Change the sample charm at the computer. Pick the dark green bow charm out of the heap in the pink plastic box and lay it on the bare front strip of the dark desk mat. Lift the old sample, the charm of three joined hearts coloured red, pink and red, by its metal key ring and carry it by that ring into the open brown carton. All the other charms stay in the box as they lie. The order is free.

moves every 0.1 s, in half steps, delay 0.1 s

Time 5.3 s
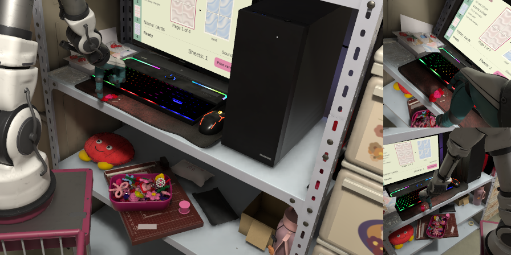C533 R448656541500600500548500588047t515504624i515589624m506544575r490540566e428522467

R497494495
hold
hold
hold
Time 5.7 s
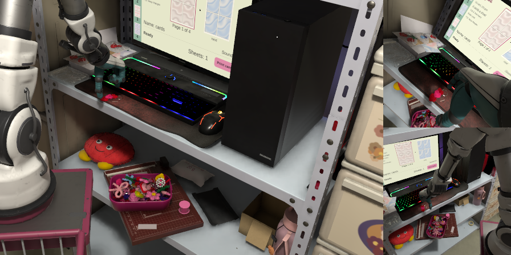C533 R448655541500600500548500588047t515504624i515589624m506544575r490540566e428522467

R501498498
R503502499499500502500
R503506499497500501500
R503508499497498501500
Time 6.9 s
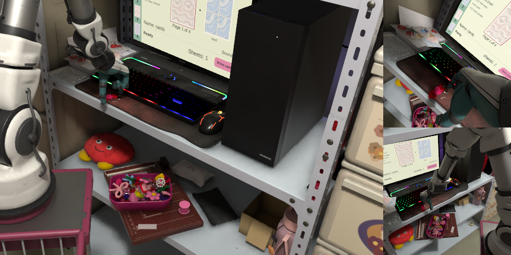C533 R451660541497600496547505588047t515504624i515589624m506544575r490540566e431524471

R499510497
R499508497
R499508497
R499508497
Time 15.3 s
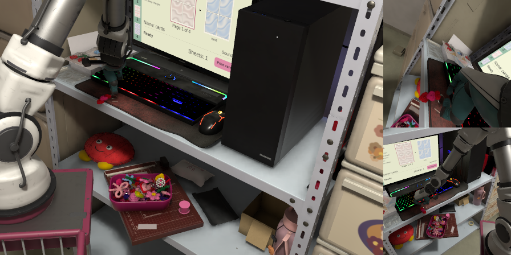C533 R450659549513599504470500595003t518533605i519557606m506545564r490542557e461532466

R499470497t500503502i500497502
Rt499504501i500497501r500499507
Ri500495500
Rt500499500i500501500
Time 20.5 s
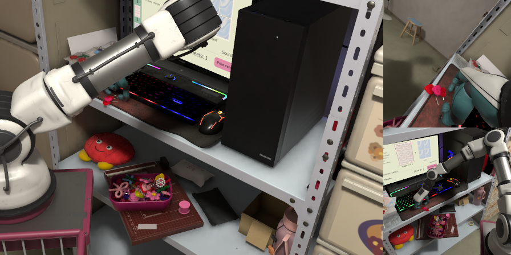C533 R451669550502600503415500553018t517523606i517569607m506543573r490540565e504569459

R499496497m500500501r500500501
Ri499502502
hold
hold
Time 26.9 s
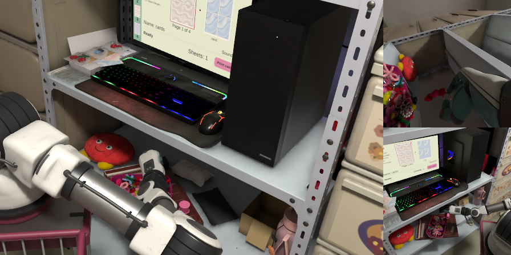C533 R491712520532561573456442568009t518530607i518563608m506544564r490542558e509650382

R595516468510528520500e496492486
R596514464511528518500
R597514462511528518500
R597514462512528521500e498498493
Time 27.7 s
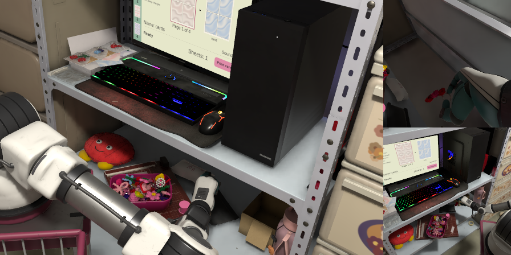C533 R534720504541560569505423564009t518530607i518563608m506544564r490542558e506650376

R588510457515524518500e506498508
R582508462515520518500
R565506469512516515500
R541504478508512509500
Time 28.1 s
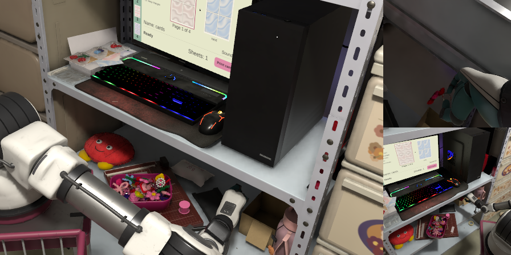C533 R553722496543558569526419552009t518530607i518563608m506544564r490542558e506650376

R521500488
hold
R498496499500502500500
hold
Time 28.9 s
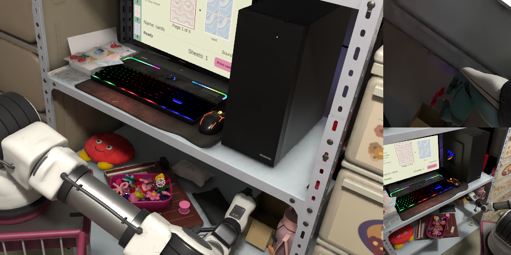C533 R560724496545558568531419549009t518530607i518563608m506544564r490542558e506652378

R570514549495508503500e522514566
R577514553494508504500e534496589
R579514555494508504500e534492595
R572516551492508506500e522502585
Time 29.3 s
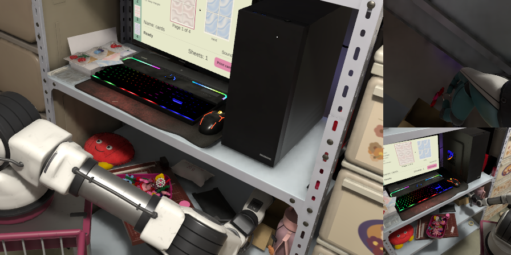C533 R576727506546562563536422550009t518530607i518563608m506544564r490542558e512653392

R561522545487508508500
R548528539484506511500
R534532530480504515500
R522534522480502515500
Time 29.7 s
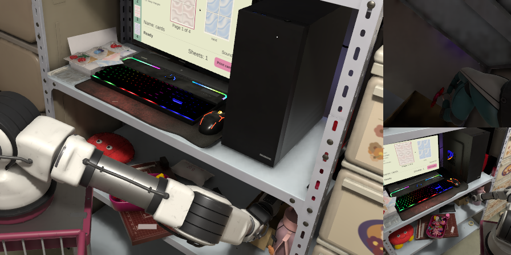C533 R587733514545569556543428555009t518530607i518563608m506544564r490542558e516653409

R513536517483500513500
R507540511486500510500
R504538506489502507500
R501538503492502506500e492526525
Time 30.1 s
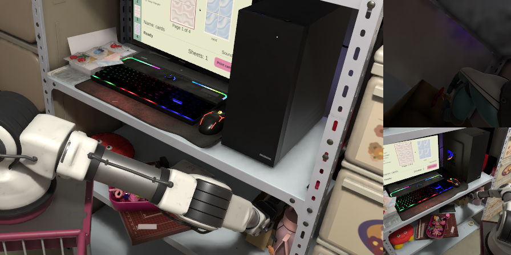C533 R591743518537581546550441563009t518530607i518563608m506544564r490542558e517653419

R502538501494500504500
R502534501495500503500
R500528500495500503500
R501514498
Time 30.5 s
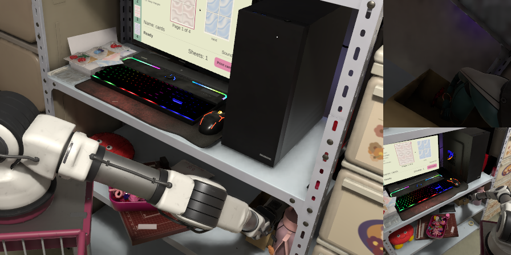C533 R591752519534584542552446566009t518530607i518563608m506544564r490542558e515658424

R498502499
hold
Rt501502499i501495497
Rt500501499i500496498
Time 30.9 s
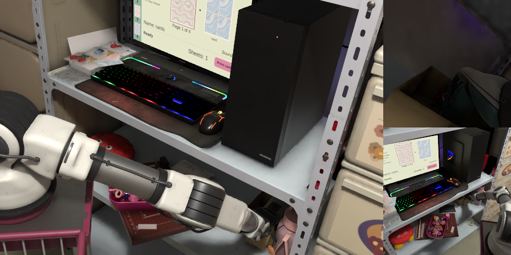C533 R591754519534584542552446566009t518530607i518563608m506544564r490542558e515660426

Ri500499500
Rt499499500i500501501
Rt499496501i500504500
Rt499494501i500506499
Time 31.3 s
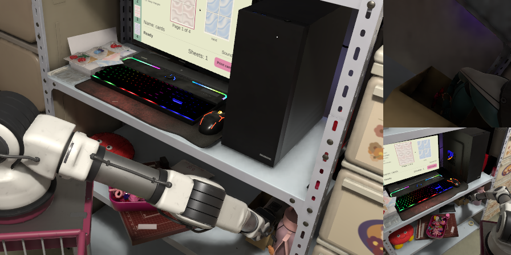C533 R591754519534584542552446566009t518529607i518563609m506544564r490542558e515660426

Ri499506499m500499504r500499504
Rt499498499m500500506r500499505
Rt500500499m500500506r500499506
Rm500500506r500499505
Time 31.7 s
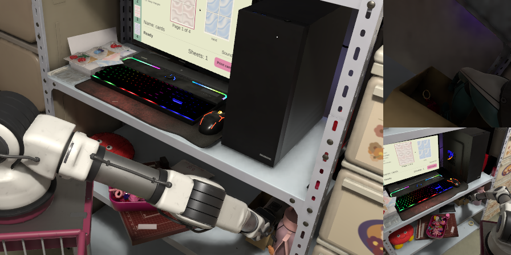C533 R591754519534584542552446566017t517524607i517570608m506544569r490541562e515660426

hold
hold
R497472497503500499500m500500501
R495446496505500497500
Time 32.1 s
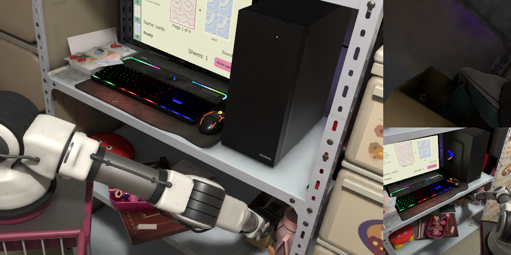C533 R591753519534584542552446566017t517524607i517570608m506544574r490540566e515660426

R492422493508500496500
R482412490513502494500e513458443
R461422485523504495500e500480429
R442442479533506496500
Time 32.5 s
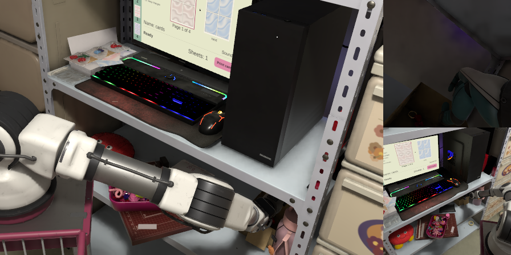C533 R588737517538579548551439561017t517524606i517570608m506544574r490540566e518651416

R434458476535506497500
R435464479532506498500e483520448
R450472486526504498500e492508474
R465482491520504498500e496506488
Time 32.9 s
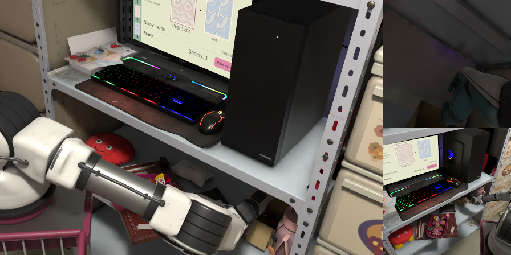C533 R575728514542566562552426543017t517524606i517570608m506544574r490540566e515652402

R483490494
hold
hold
hold
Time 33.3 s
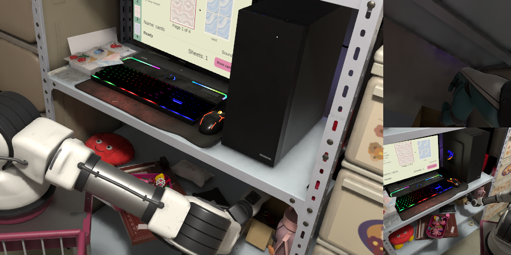C533 R573727513543562566552423538017t517524606i517570608m506544574r490540566e514653400

hold
hold
R496498499
hold
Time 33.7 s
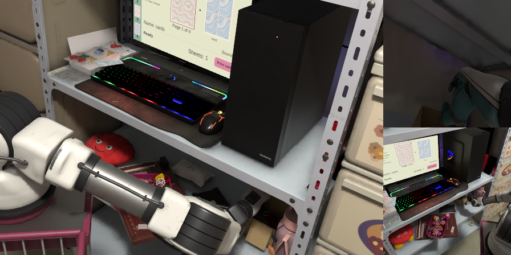C533 R573727513543562566552423538017t517524606i517570608m506544574r490540566e514653400

R498496499
hold
hold
hold
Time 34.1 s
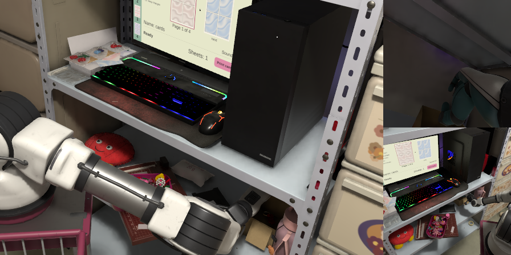C533 R572727513543562566552423538017t517524606i517570608m506544574r490540566e514653400

Rt500498504i499503506
Rt501489513i498514515
Rt502476517i498527516
Rt497468512i499530509
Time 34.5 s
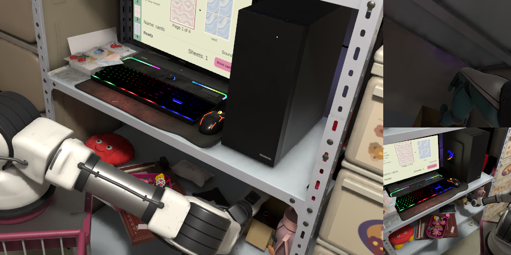C533 R572727513543562566552423538028t518518615i515579619m506544574r490540566e514653400

Rt499476504
Rt498488500i501508499
Rt499495499
hold
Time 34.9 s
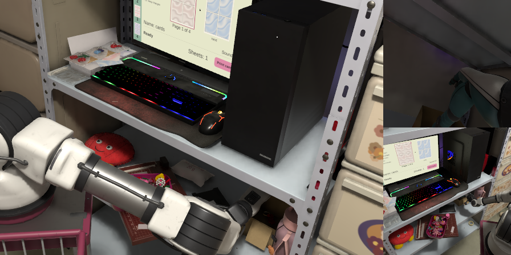C533 R572727513543562566552423538069t516489624i515605624m506544574r490540566e514653400

R498496499502500501500t499509501i500495501
R491500503505506504500t500511501i500488501
R482502509510512508500t500514501i500487501e498514512
R472504516515518511500t500511500i500487500e500516525
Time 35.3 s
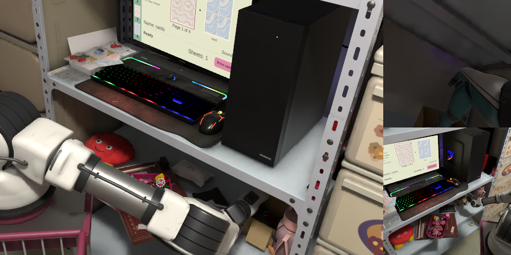C533 R571728514544561566555424534056t515498625i515596625m506544574r490540566e514654400

R466506520516524514500t500511500i500487500e501518536
R458510524518526516500t500512500i500488500e502518545
R456512524520526517500t500512500i500488500e503514554
R454510525522526518500t500510500i500488500e503512560
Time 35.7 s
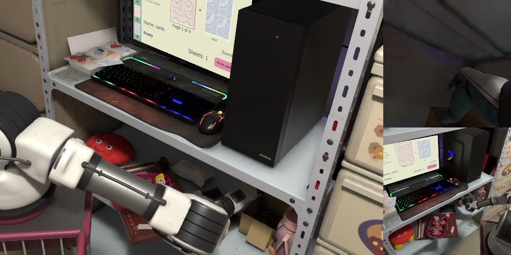C533 R564730519548558566567427514035t515512625i515580625m506544574r490540566e514657407

R449508525521526520500t500509500i500488500e503510562
R439506526518524521500t500509500i500488500e502508564
R426504526518524523500t500510500i500495500e502504564
R415500520517520527500t500509500i500495500e505490563
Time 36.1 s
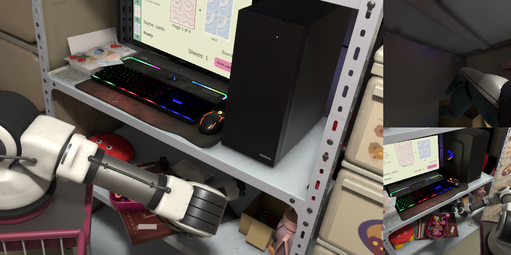C533 R552732524552555565578438490016t515523625i515566626m506544574r490540566e515659419

R402496516515516530500t500503499i500495499e508476564
R401492507513514532500t500503500i500498500e508470559
R405492500513514532500t500504499i500497499e501488536
R417492498513516532500t500502500i500501500e498498525
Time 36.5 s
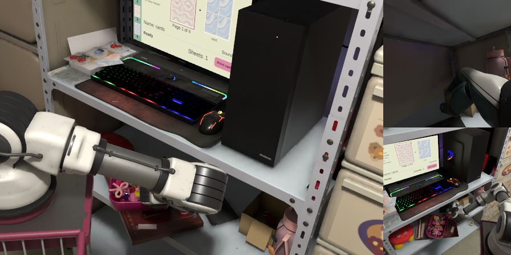C533 R534732527548559565587456476008t515529624i516562625m506544574r490540566e516655432

R421494497515518530500e495508522
R431494498516518528500e495506528
R435496500516520528500e495498534
R441498500515520526500e495494540
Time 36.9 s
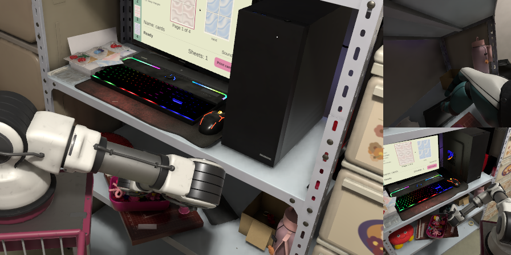C533 R515732526542562566590482460006t515531624i516562625m506544574r490540566e515656437

R443498500517522527500e495494540
R449498500517522525500e495498534
R454498499513520523500e494502525
R464498501511516518500e494504517
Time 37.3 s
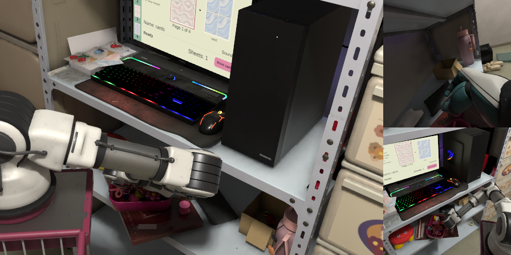C533 R504732526541561567583504445006t515531624i516562625m506544574r490540566e514655445

R477498501508510513500e496502513
R487498500e497500508
Re499500504
R499498497500500500500
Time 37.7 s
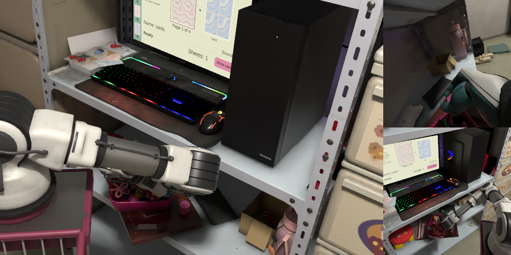C533 R499732527540562568579514440006t515531624i516562625m506544574r490540566e513655448

hold
hold
hold
hold
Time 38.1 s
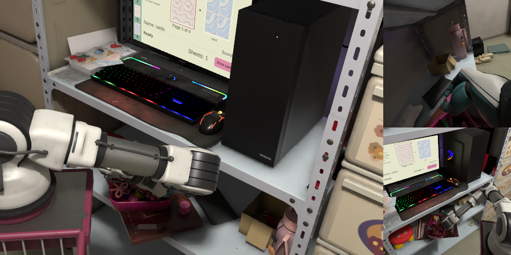C533 R499733527540562568579514440006t515531624i516562625m506544574r490540566e513655448

hold
hold
R488508504503506505500e496500518
R475518511505510510500e490502537
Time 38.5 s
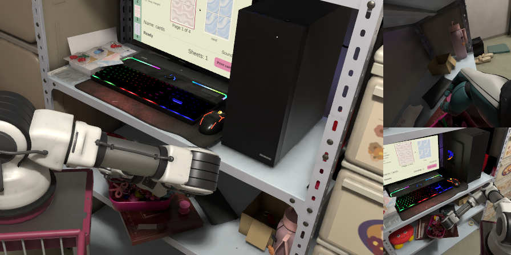C533 R500733527540562567579514440006t515531624i516562625m506544574r490540566e513655448

R469526517506512513500e486504544
R473530518504510512500e486502544
R485528520503506509500e487492544
R498522518e490482543
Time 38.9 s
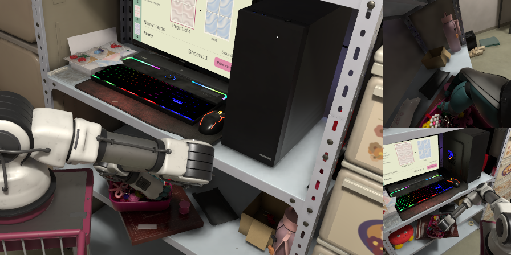C533 R494740531540563567572523435006t515531624i516562625m506544574r490540566e511656456

R504516514e492482535
R505510510e493488527
R504504506e495494515
hold
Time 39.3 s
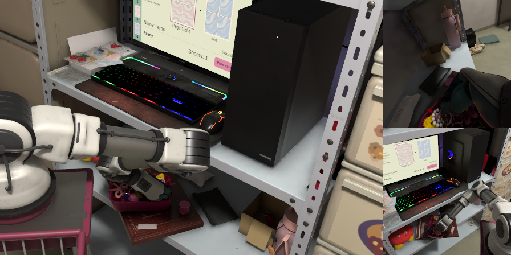C533 R495744534540563567572524434006t515531624i516562625m506544574r490540566e509653464

R498496499
hold
hold
hold
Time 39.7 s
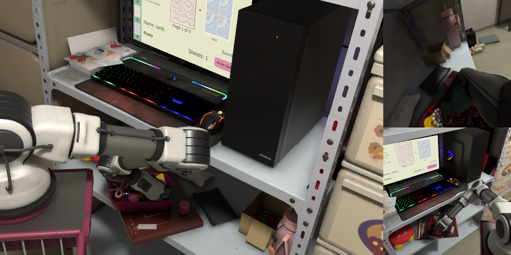C533 R495744534540563567572524434006t515531624i516562625m506544574r490540566e509652465

Rt500504500i500497500
hold
Rt500504500i500497500
Rt499504500i500496500
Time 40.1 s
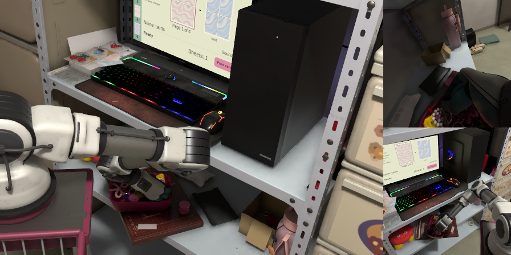C533 R495744534540563567572524435003t515534624i516560625m506544574r490540566e509652465

Rt499504500
Rt500502500i501496500
Rt500503499i500498499
Rt501507498i501494498m500500498r500500498
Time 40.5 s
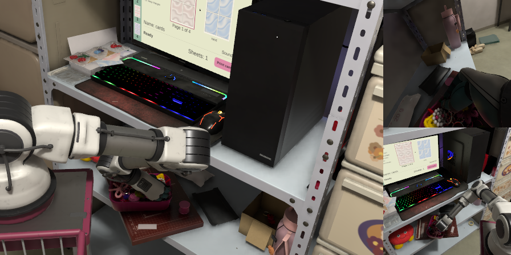C533 R494744534540563567572524435000t515536625i516558626m506544574r490540566e509652465

Rt501509497i501493497m500500497r500500497
Rt501509497i501493498m500500497
Ri501493498m500500497r500500497
Rm500500497r500500497
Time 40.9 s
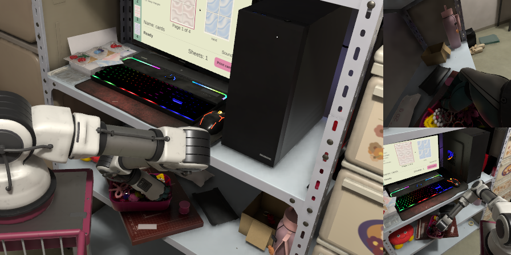C533 R495744534540563567572524435000t515538624i516557625m506544571r490540563e509652465

Rm500500497
Rm500500497r500501497
hold
R501492498m500500497r500501497
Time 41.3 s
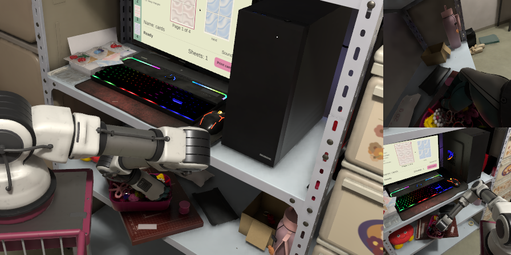C533 R495744534540563567572524434000t515538624i516556625m506544568r490541559e509652465

R501482496e503480509
R503476497e504468514
R503472499m500500497r500501499e504466514
R502470494e506468508
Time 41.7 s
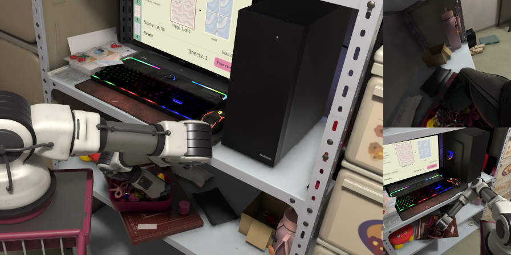C533 R495740534540563567572524435000t514538624i516556625m507544565r490541557e510649466

R499462491e508472501
R494456487
R489448482
R487448481
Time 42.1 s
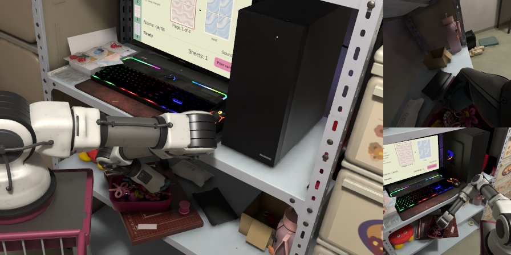C533 R494733532540563567572524435000t514539624i516556625m507544563r490542556e511642466

R487458483
R491472489
hold
hold
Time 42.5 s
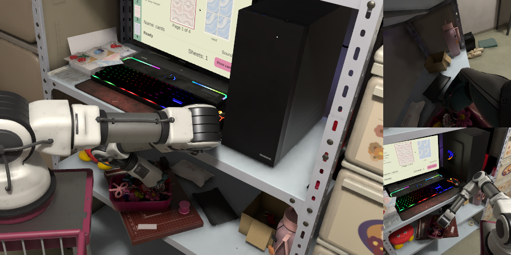C533 R492725529540563567572524435000t514539624i516556625m507544563r490542556e513636465

Rt503507498m500501500r500501499
hold
R491494495503498499500
R478492489507492498500e500508494
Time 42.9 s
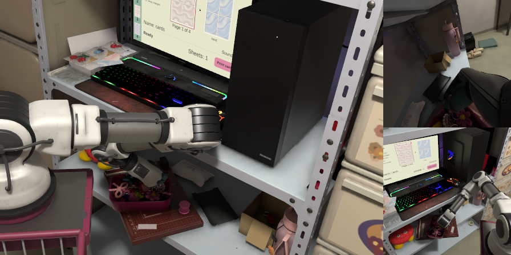C533 R492725529540563567572524435000t515538624i516556625m507545563r490543556e513636465

R458482482512488502500e504508489
R434466476515488511500e505500485
R423448479512494521500e508494484
R425432484506502527500e509484486
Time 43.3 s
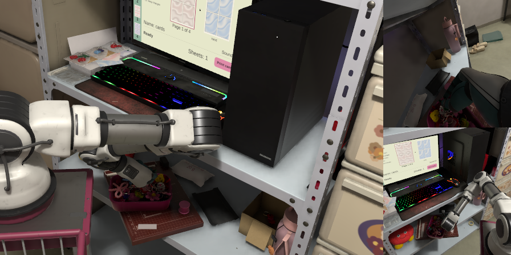C533 R483721526533559574575531442000t515538624i516556625m507545563r490543555e514637463

R430422488503508530500e503448509
R434414489498512531500e496406537
R440410491494516530500e487386544
R444404492493520527500e488400530
